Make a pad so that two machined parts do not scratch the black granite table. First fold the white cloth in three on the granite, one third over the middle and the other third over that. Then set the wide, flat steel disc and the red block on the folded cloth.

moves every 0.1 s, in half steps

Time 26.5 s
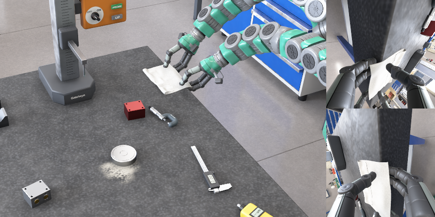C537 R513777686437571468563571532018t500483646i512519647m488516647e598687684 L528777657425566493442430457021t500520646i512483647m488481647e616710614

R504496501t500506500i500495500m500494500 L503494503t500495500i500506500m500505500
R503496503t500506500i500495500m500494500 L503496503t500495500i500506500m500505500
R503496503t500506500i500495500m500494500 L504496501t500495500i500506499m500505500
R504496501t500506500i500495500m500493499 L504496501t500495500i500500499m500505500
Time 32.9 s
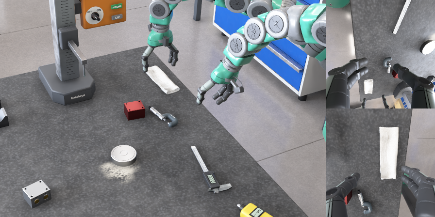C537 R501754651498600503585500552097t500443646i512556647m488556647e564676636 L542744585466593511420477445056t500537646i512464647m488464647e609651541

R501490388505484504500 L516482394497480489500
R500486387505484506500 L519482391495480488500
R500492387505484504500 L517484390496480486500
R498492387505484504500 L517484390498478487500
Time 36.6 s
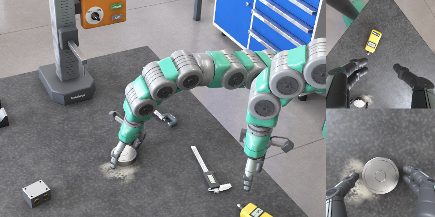C537 R477774554480597512549500587099t500442645i512558647m488558646e550702567 L560728486500600500465500406056t500537646i512464647m488464647e619641474

Rt500503500i500495500m500494500
Ri500495500m500493501
Ri500495500m500493501
Rt500501500i500495500m500493501
Rt500503500i500495500
Ri500495500m500494500
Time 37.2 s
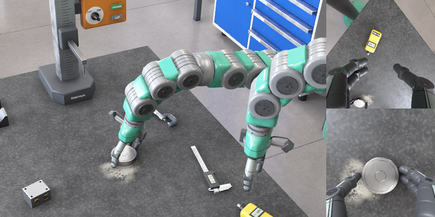C537 R477774554479597512549500587086t500448645i512548647m488552646e550702567 L560728486500600500465500406056t500537646i512464647m488464647e619641474

Rt500503500i500495500
Rt500503500i500495500m500494500
Rt500503500i500495500m500494500
Rt500503500i500499500
Rt500499500m500494501
Ri500501500m500494501
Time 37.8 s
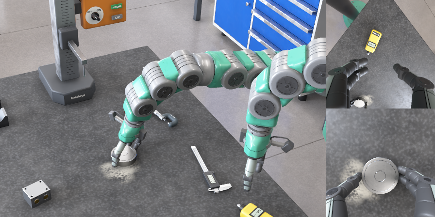C537 R477774554479597512549500587078t500450645i512544647m488547646e550702567 L560728486500600500465500406056t500537646i512464647m488464647e619641474

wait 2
Rm500495500
Rm500495500
hold
Rm500495500
Rm500495500
Rm500495500
Rm500495500
hold
Rm500495500
Rt500506500i500496500m500496500
Rt500516499i500489499m500489499
Rt500525497i500482498m500482498
Rt500526497i500481498m500479498
R500498500t500527496i500479497m500477497
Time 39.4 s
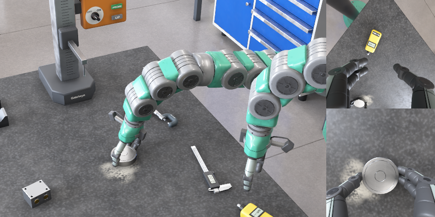C537 R477774554479597512549500587072t500454645i512543646m488543646e550702567 L560728486500600500465500406056t500537646i512464647m488464647e619641474

R502484499
R506464495i500479497
R507444496m500478497
R508434494
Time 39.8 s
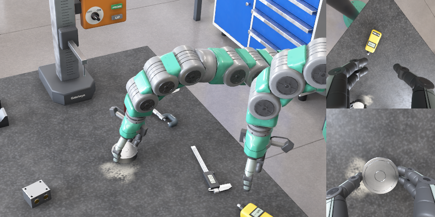C537 R477770553479597512549500587072t500454645i512543646m488542646e551699566 L560728486500600500465500406056t500537646i512464647m488464647e619641474

R507446496
R507466498
R502482501
hold
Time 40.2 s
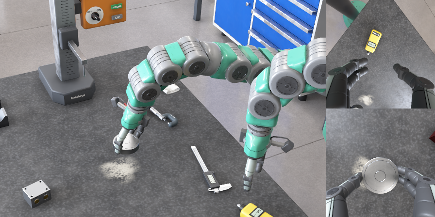C537 R479760553479597512549500587072t500454645i512543646m488542646e552696566 L560728486500600500465500406056t500537646i512464647m488464647e619641474

hold
hold
R510492515500502500500
R519488535500506500500
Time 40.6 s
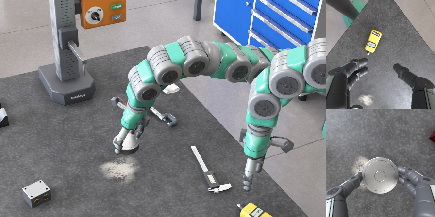C537 R479760553479597512549500587072t500454645i512542647m488542646e553694567 L560728486500600500465500406056t500537646i512464647m488464647e619641474

R527480558500510500500
R535476573500512500500
R539476586500514500500
R544476592500514500500
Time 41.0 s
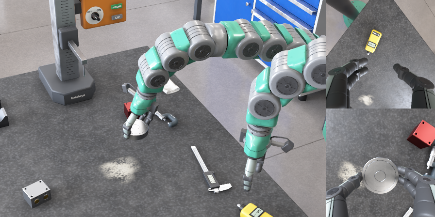C537 R486757569480597514557500582072t500454645i512542647m488542646e561679575 L560728486500600500465500406056t500537646i512464647m488464647e619641474

R545474596500516500500
R543476594500516500500
R543480596501516498500
R538482599502516499500
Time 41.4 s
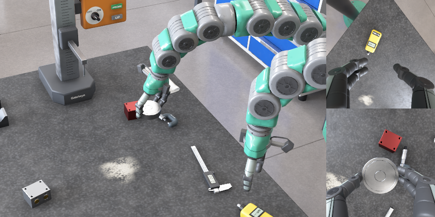C537 R496753590482597515566501575072t500454645i512542647m488542646e569668586 L560728486500600500465500406056t500537646i512464647m488464647e619641474

R533490601502516501500
R533496599500516500500
R530496596501516498500
R524500595501514498500
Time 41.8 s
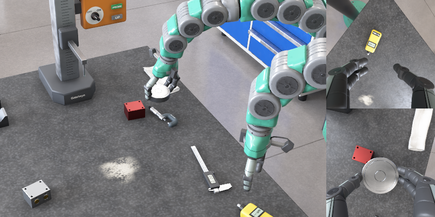C537 R502753609483597517574501568072t500454645i512542647m488542646e574663599 L560728486500600500465500406056t500537646i512464647m488464647e619641474

R521508598500514500500
R519510597500516500500
R518510595502516499500
R516512596502514499500
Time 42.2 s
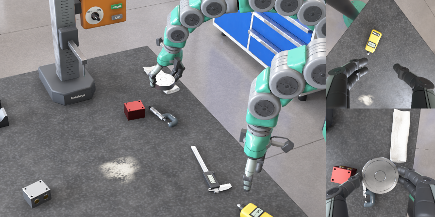C537 R506755630486597519581500559072t500454645i512542647m488542646e575663612 L560728486500600500465500406056t500537646i512464647m488464647e619641474

R516514596500514500500
R517516592500514500500
R512526572502510501500
R507538548502508501500
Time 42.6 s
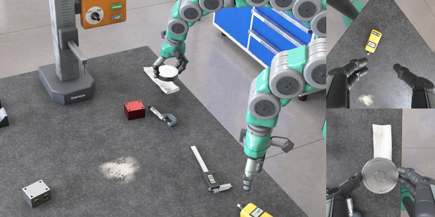C537 R510761652488597521587500550072t500454645i512542647m488542646e574666624 L560728486500600500465500406056t500537646i512464647m488464647e619641474

R504542522
R502538507
R501528498
R501520498
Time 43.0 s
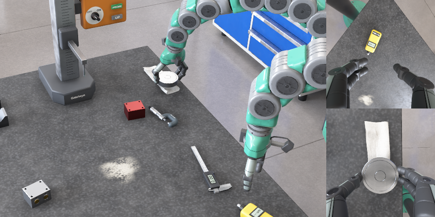C537 R510770655489597521588500548072t500454645i512542647m488542646e572671626 L560728486500600500465500406056t500537646i512464647m488464647e619641474

R501516498
R500512500
R500504500
R501498498
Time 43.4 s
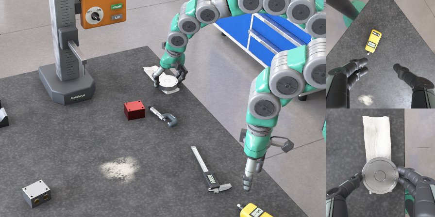C537 R511773655489597521588500548072t500454645i512542647m488542646e571673626 L560728486500600500465500406056t500537646i512464647m488464647e619641474

hold
hold
R500502500t500520498i500484498m500483498
Rt500507500i500495500m500494500
R500500500t500499500i500501500m500501500
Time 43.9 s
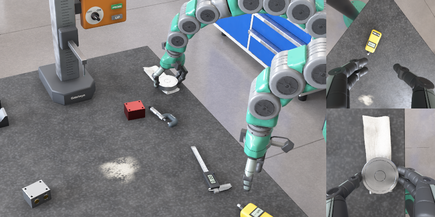C537 R510773655488597521588500548073t500453645i512543647m488543646e571673626 L560728486500600500465500406056t500537646i512464647m488464647e619641474

Rt500499500i500501500
Rt500499500i500502500m500502500
Rt500498500i500502500m500502500
Rt500495500i500506500m500507500
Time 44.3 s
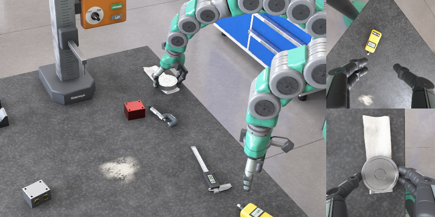C537 R510773655489597521588500548078t500451645i512546647m488545646e571673626 L560728486500600500465500406056t500537646i512464647m488464647e619641474

Rt500492500i500510500m500510500
Rt500495500i500508500
hold
Ri500501500
hold
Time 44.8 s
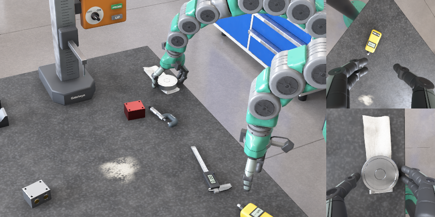C537 R510773655489597521588500548092t500445645i512554647m488554646e571673626 L560728486500600500465500406056t500537646i512464647m488464647e619641474

R500496500
R501478498
R501456496
R500434492
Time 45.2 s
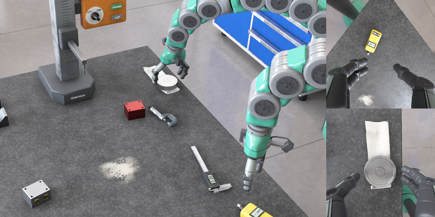C537 R511768654488597521588500548092t500445645i512554647m488554646e572670626 L560728486500600500465500406056t500537646i512464647m488464647e619641474

R496424484500496500500
R489440472497480497500
R480462463495464496500
R470478454495452496500
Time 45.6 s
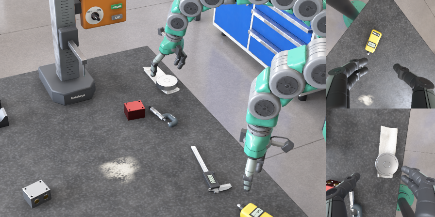C537 R507755647486598517577500564092t500445645i512554647m488554646e575664623 L560728486500600499465500406056t500537646i512464647m488464647e619641474

R466486444495448494500
R464492439495446494500
R460490438495446494500
R459488442497444495500
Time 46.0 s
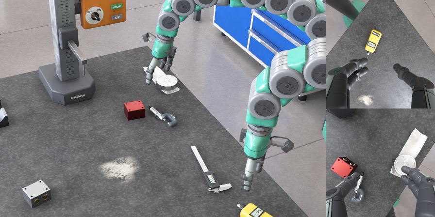C537 R500753636485598509550500587092t500445645i512554647m488554646e571666620 L560728486500600499465500406056t500537646i512464647m488464647e619641474

R462494445497444495500
R462494445497446495500
R465496442498446493500
R461492443498446493500
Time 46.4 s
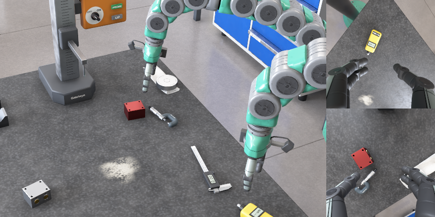C537 R491751622488599501506500600092t500445645i512554647m488554646e563671615 L560728486500600499465500406056t500537646i512464647m488464647e619641474

R460498445500446494500
R465500450502448494500
R471510458500452494500
R476524468499468496500
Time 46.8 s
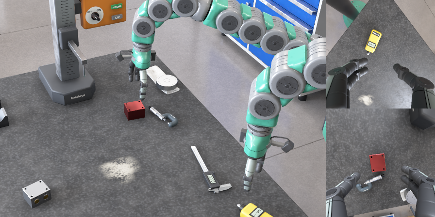C537 R484752612493600498469500595092t500445645i512554647m488554646e553682610 L560728486500600499465500406056t500537646i512464647m488464647e619641474

R480542477501486498500
R485540487
R493536496
R496520501
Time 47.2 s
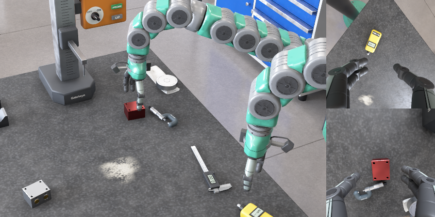C537 R482760609494600498466500594092t500445645i512554647m488554646e549689608 L560728486500600499465500406056t500537646i512464647m488464647e619641474

hold
hold
hold
R502514501t500506500i500496500m500494500
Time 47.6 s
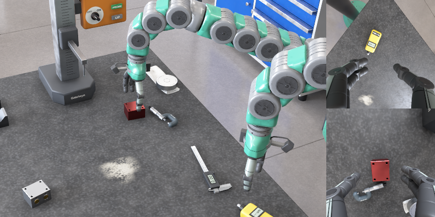C537 R481760609493600498466500594092t500445645i512554647m488554646e549690608 L560728486500600500465500406056t500537646i512464647m488464647e619641474

R504528501500498500500
R504532501i500496500m500494500
R501530502i500495500m500495500
R499528502i500495500
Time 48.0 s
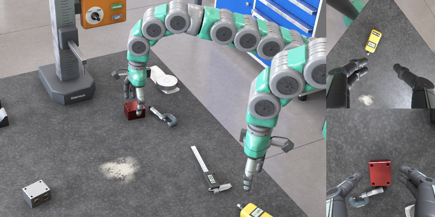C537 R482767609494600498465500594080t500450645i512549647m488547646e549690608 L560728486500600500465500406056t500537646i512464647m488464647e619641474

R500528500t500501500i500495500
R501524498t500503500i500497500
R500520500t500501500m500497500
R500512500t500508500i500493500m500492500
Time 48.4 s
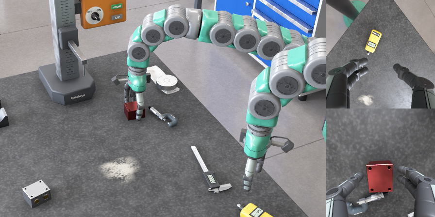C537 R482772609494600498466500594076t500452645i512545647m488544646e549692608 L560728486500600500465500406056t500537646i512464647m488464647e619641474

Rt500499500i500499500m500499500
R500500500t500501500i500501500m500502500
hold
Rt500503500i500497500m500496500
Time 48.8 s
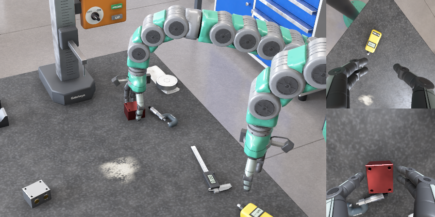C537 R482772609494600498466500594073t500454645i512544647m488544646e549692608 L560728486500600500465500406056t500537646i512464647m488464647e619641474

Rt500505500i500495500
Rt500505500
Rt500505500i500495500m500495500
Rt500505500i500495500m500495500
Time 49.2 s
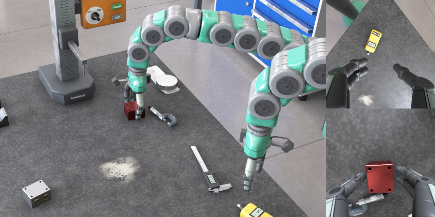C537 R482772609493600498466500594063t500459645i512539647m488539646e549692609 L560728486500600500465500406056t500537646i512464647m488464647e619641474

Rt500505500i500495500m500495500
Rt500505500i500495500m500495500
Rt500505500i500495500m500495500
Rt500505500i500495500m500495500
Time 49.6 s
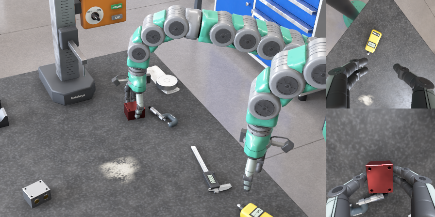C537 R482772609493600498466500594052t500465645i512534647m488533646e549692609 L560728486500600500465500406056t500537646i512464647m488464647e619641474

Rt500505500i500495500m500495500
Rt500501500i500495500m500495500
Rt500501500i500499500m500499500
Rt500510498i500493499m500493499
Rt500520495i500487497m500487497
R500498500t500526492i500481495m500482495
R502486501m500482495
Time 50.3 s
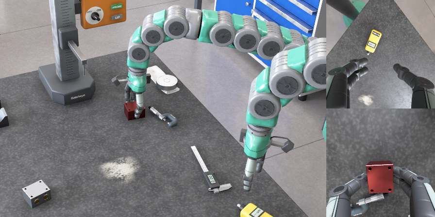C537 R482772609494600498465500594045t500468645i512530647m488530647e549692608 L560728486500600500465500406056t500537646i512464647m488464647e619641474

R502470501t500525491i500480494m500480494
R502456501t500525492
R504450501
R504460501
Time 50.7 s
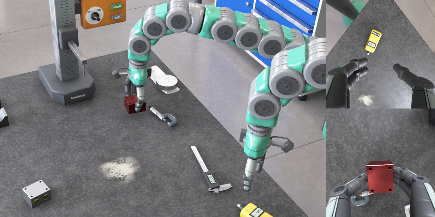C537 R482765609493600498466500594044t500469645i512530647m488530647e550688609 L560728486500600500465500406056t500537646i512464647m488464647e619641474

R502474501
hold
R498494499
hold
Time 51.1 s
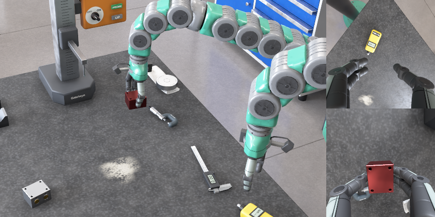C537 R483761610493600498466500594044t500469645i512530647m488530647e550688609 L560728486500600500465500406056t500537646i512464647m488464647e619641474

R500498500
R501498502500502500500
R508496515500510500500
R517494528500518500500
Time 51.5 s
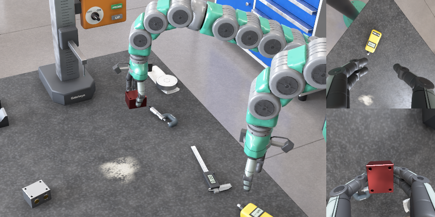C537 R483761610493600498467500594044t500469645i512530647m488530647e551687609 L560728486500600500465500406056t500537646i512464647m488464647e619641474

R525488543500528500500
R534486556500538500500
R539488568500546500500
R539486572500548500500
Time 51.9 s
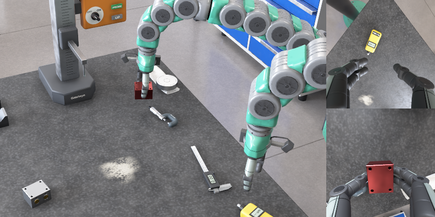C537 R489759620493600499490500600044t500469645i512530647m488530647e557679615 L560728486500600500465500406056t500537646i512464647m488464647e619641474

R539484574500550500500
R534488575501550498500
R528490575500550500500
R521492577500550500500
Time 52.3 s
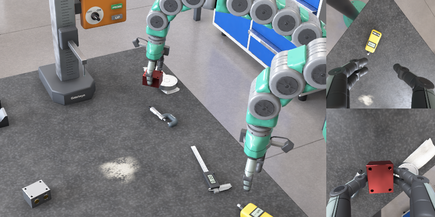C537 R497756639493600502532500595044t500469645i512530647m488530647e563674625 L560728486500600500465500406056t500537646i512464647m488464647e619641474

R518494582500550500500
R513498585500550500500
R507500583500550500500
R501504582501548498500
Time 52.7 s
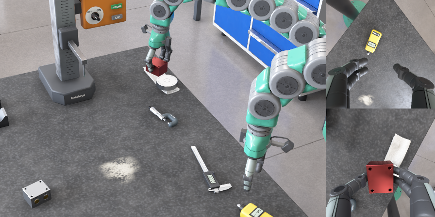C537 R500756657494600504565501576044t500469645i512530647m488530647e563676635 L560728486500600500465500406056t500537646i512464647m488464647e619641474

R497506582502548499500e481536542
R496510578502546501500e480540540
R500522558500534500500e485538531
R498538535500520500500
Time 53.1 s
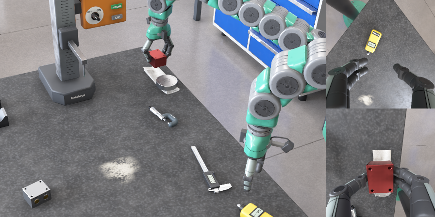C537 R500759673497600505586500552044t500469645i512530647m488530647e559685643 L560728486500600500465500406056t500537646i512464647m488464647e619641474

R497542518502510501500
R498536506
R500530500
R502524499
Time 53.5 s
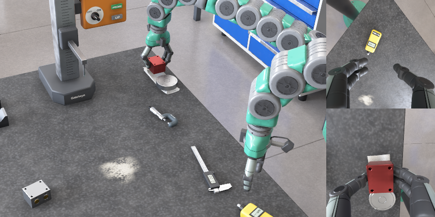C537 R499766675497600506588500548044t500469645i512530647m488530647e558689644 L560728486500600500465500406056t500537646i512464647m488464647e619641474

R501518498
R500514500
R500508500
hold
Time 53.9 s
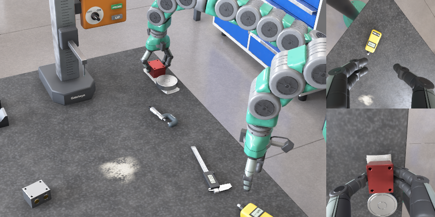C537 R499771675497600506588500548044t500469645i512530647m488530647e558690644 L560728486500600500465500406056t500537646i512464647m488464647e619641474

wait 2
R500500500t500513497i500490498m500490498
Rt500501500i500499500m500499500
Rt500499500i500501500m500501500
Rt500499500i500501500m500501500
Rt500499500i500502500m500502500
Rt500498500i500503500m500503500
Rt500491500i500509500m500508500
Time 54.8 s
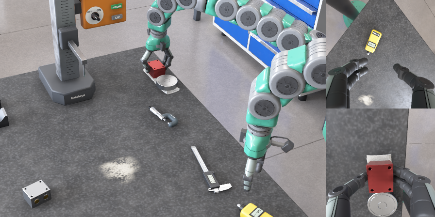C537 R499771675497600506588500548050t500466646i512533647m488533647e558690644 L560728486500600500465500406056t500537646i512464647m488464647e619641474

Ri500508500
Rt500495500i500505500
hold
R500490500
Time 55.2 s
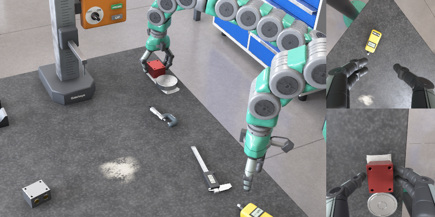C537 R499771675497600506588500548064t500459646i512540647m488539647e558690644 L560728486500600500465500406056t500537646i512464647m488464647e619641474

R500470500
R502450499
R505434497
R515426492
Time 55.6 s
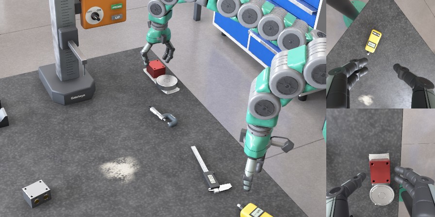C537 R500761674496600507588500548064t500459646i512540647m488540647e559685643 L560728486500600499465500406056t500537646i512464647m488464647e619641474

R529424486
R540422483
R552424480
R550430479
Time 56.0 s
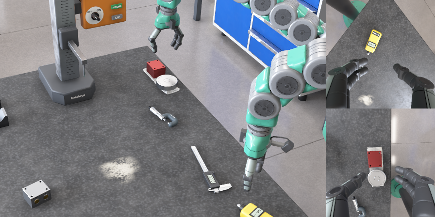C537 R508744671496600507588500548064t500459646i512540647m488540647e569671641 L560728486500600500465500406056t500537646i512464647m488464647e619641474

R545438482
R533456487
R521470492
R510486495
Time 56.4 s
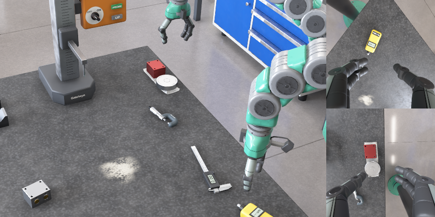C537 R516734668496600507588500548064t500459646i512540647m488540647e577661639 L560728486500600500465500406056t500537646i512464647m488464647e619641474

hold
hold
hold
hold
